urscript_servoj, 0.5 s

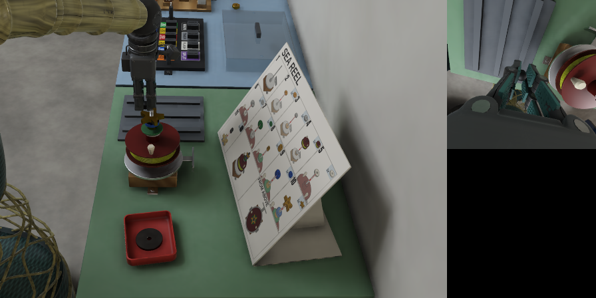R joints 141 4 64 106 -40 -65 60, 529 204 105, 0 0 -100, 30 -95 0, 13. Torso joints 416. Camera 926 -758 881, -15 73 -67, 97 25 6
servoj([2.4640, 0.0675, 1.1139, 1.8461, -0.7032, -1.1297, 1.0399])
rq_move(224)
set_torso([0.416])

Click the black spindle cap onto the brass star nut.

servoj([2.5227, 0.1647, 1.1546, 1.7642, -0.6491, -1.3096, 0.9546])
rq_move(238)
set_torso([0.417])
